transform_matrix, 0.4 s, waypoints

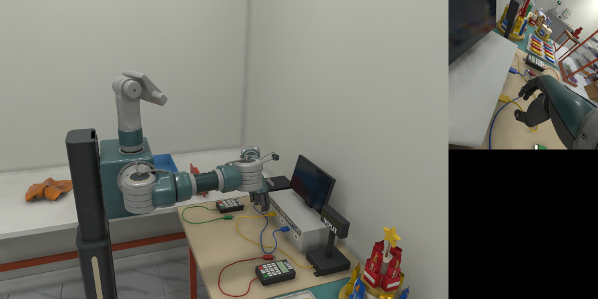R 554 35 90, 11 -4 -99, -17 -99 2, 29, tips 15 25 124, 24 69 125, 6 69 125, -10 40 66, -22 40 60. Base. Camera 14 -1052 825, 30 88 -38, 95 -31 2
matrix: 0.979 -0.170 0.112 0.554 -0.166 -0.985 -0.043 0.035 0.117 0.024 -0.993 0.090; gripper: 0.029; thumb: 0.015 0.025 0.124; index: 0.024 0.069 0.125; middle: 0.006 0.069 0.125; ring: -0.010 0.040 0.066; little: -0.022 0.040 0.060
base: 0.000 0.000 0.000

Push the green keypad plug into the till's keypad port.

matrix: 0.982 -0.122 0.147 0.416 -0.121 -0.992 -0.019 0.115 0.148 0.001 -0.989 0.075; thumb: 0.015 0.024 0.124; middle: 0.006 0.068 0.125
